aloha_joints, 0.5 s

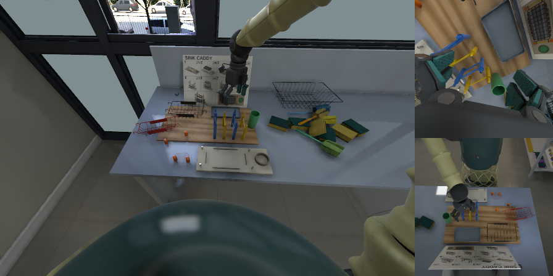R joints 143 5 30 99 -26 -53 -11, 731 -12 182, 0 0 -100, 76 -64 0, 112. Torso joints 480. Camera 126 12 575, 64 11 -76, 16 -99 0
[2.501, 0.092, 0.515, 1.724, -0.462, -0.926, -0.199, 1.00, 0.480]

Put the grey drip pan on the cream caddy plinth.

[2.377, 0.125, 0.593, 1.619, -0.588, -0.978, -0.496, 1.00, 0.480]
